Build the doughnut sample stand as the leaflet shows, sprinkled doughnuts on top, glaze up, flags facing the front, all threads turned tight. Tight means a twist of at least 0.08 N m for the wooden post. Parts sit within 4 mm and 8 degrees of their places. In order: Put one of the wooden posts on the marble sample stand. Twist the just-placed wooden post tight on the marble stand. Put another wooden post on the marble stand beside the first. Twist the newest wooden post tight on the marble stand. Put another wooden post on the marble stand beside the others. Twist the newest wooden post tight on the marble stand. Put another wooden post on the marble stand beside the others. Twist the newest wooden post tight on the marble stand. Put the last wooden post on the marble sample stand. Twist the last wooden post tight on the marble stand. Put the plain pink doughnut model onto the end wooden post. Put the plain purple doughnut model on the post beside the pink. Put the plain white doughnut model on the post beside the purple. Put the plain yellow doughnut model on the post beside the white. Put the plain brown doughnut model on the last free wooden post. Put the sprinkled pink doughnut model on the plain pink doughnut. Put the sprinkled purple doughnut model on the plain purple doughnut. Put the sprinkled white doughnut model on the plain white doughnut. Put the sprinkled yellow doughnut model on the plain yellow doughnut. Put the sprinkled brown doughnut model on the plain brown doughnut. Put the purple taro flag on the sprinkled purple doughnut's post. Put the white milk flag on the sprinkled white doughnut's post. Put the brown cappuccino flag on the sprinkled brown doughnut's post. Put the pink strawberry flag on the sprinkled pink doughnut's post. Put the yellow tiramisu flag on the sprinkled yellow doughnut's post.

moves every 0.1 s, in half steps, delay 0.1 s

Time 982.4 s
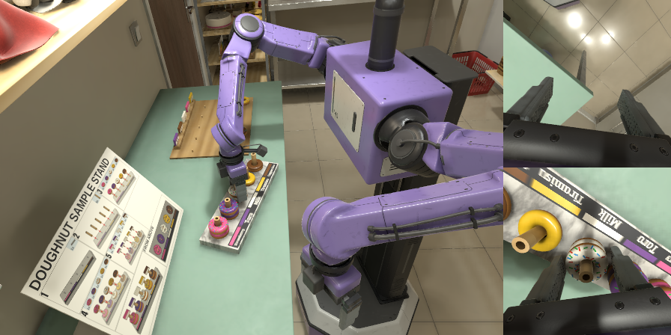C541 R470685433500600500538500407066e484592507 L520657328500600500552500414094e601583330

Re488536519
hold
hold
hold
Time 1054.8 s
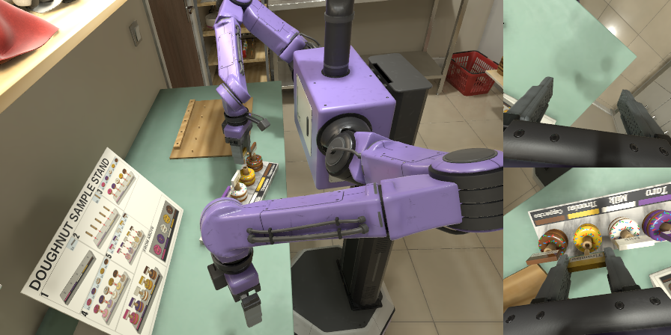C541 R476666451500600500466500406049e477573525 L480657331500600500542500409094e561583325

hold
hold
hold
R500508500
R502516499
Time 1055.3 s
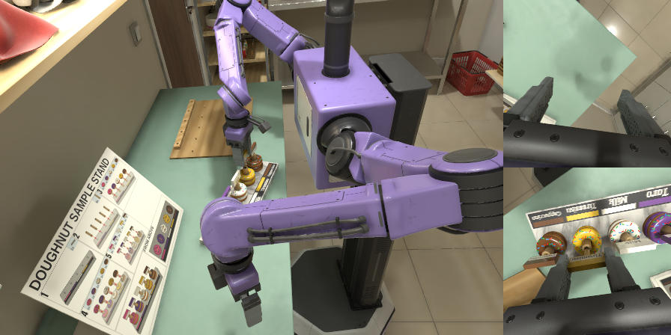C541 R476667450500600500466500406049e477573525 L480657331500600500542500409094e561583325

R502522499
R503524501
R501526502
R500526500
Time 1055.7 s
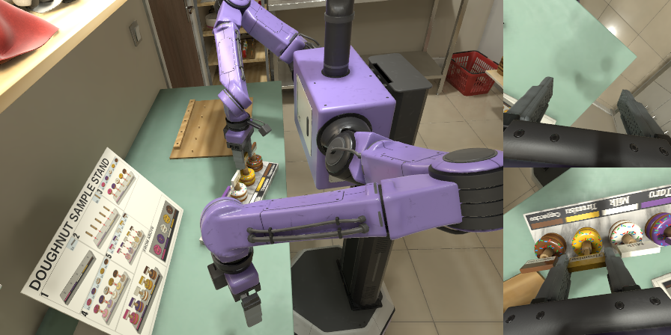C541 R476669450500600500466500406049e476574524 L480657331500600500542500409094e561583325

R500518500
hold
hold
hold
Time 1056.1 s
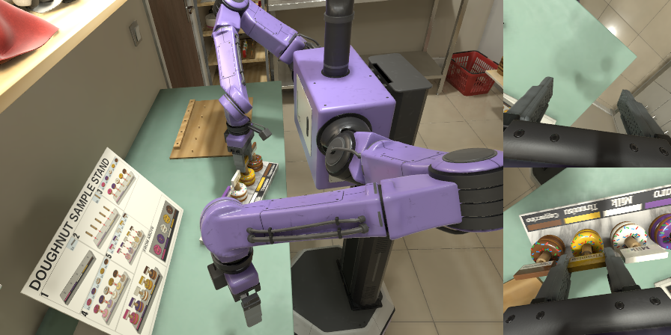C541 R476673450500600500466500406049e475574522 L480657331500600500542500409094e561583325

hold
R500502500500500500510
R500502500500500500509
hold
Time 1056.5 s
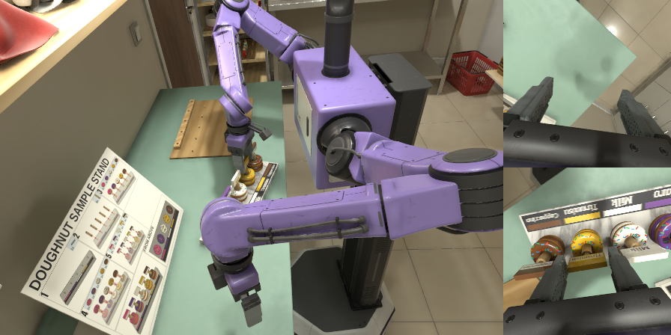C541 R476673450500600500466500406059e475574522 L480657331500600500542500409094e561583325

hold
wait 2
R500482500e503498509
R500460500e512492517
R499430504e525480532
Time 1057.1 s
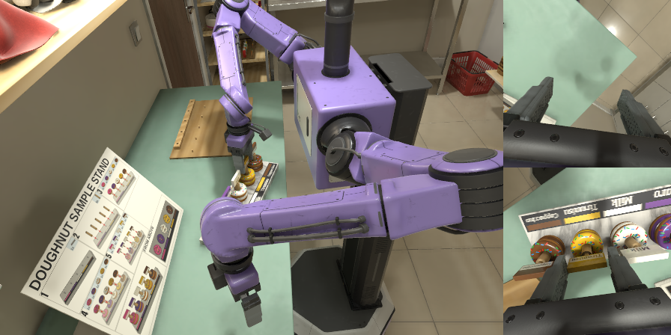C541 R476673450500600500466500406058e475574522 L480657331500600500542500409094e561583325

R496408512500500500522e536474543
R489400529e544476561
R481402549e548486579
R474422568e546500588
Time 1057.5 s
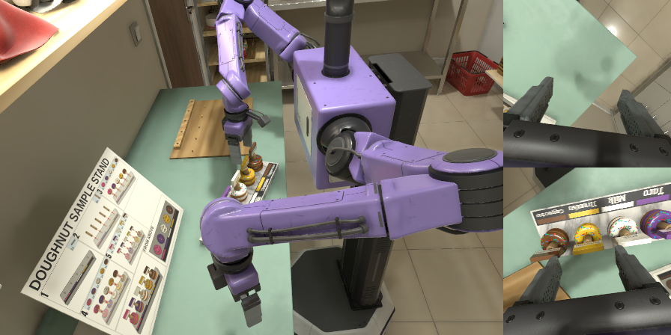C541 R475660452500600500466500406080e479571529 L480657331500600500542500409094e561583325

R471442577e545510588
R473462570e535514573
R479476556e526514552
R488488534
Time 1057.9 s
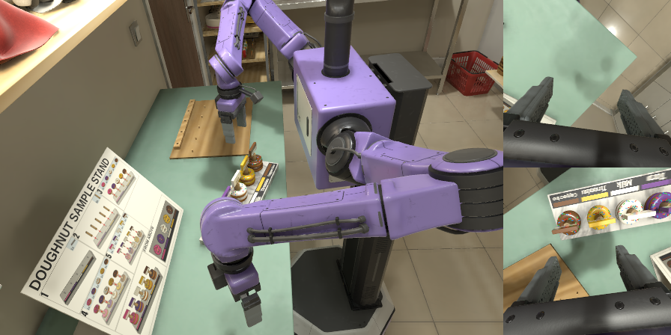C541 R471649463500600499466499406080e487572542 L480657331500600500542500409094e561583325

hold
hold
hold
R498500501
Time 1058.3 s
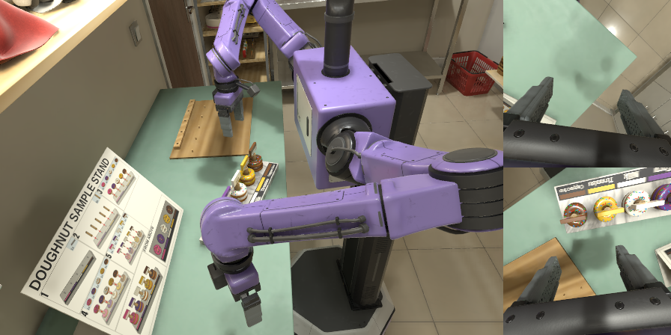C541 R470648467500600500466500406080e489573546 L480657331500600500542500409094e561583325

hold
hold
hold
hold
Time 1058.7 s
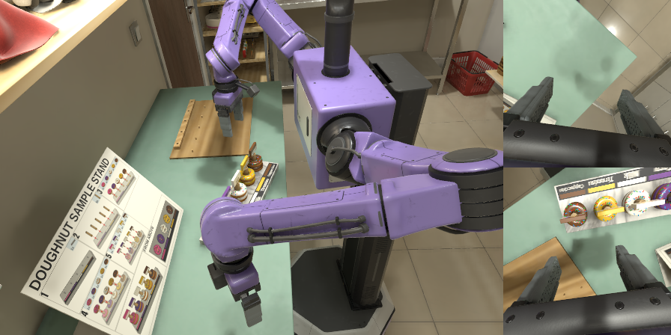C541 R470648467500600500466500406080e489573546 L480657331500600500542500409094e561583325

hold
hold
hold
hold
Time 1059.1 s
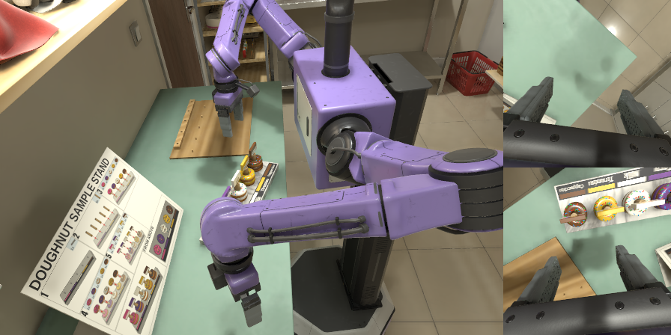C541 R470648467500600500466500406080e489573546 L480657331500600500542500409094e561583325

hold
hold
hold
hold
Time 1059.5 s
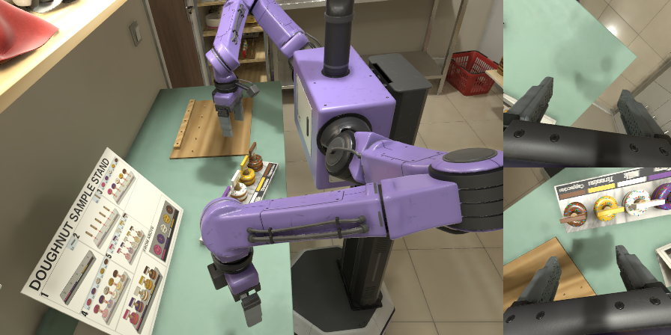C541 R470648467500600500466500406080e489573546 L480657331500600500542500409094e561583325

done
